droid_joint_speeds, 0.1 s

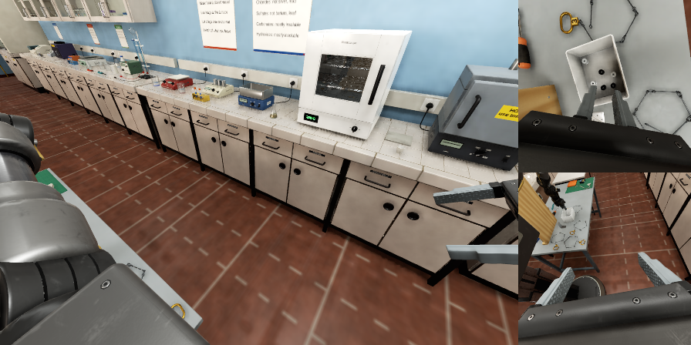R joints 89 44 -58 114 -65 30 -99, 466 -104 527, -8 80 -59, 99 10 1, 110. L joints -45 107 -76 97 26 -13 -21, -2 777 153, -6 34 -94, 87 -45 -21, 28. Torso joints 832. Base. Camera 123 47 791, 67 42 -61, 54 -84 0

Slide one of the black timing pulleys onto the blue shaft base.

[0.00, 0.00, 0.00, 0.01, 0.00, 0.00, 0.01, 0.00, 0.00, -0.08, -0.03, -0.28, 0.07, 0.39, 0.06, 0.74, 0.000, 0.000, 0.000, 0.00]
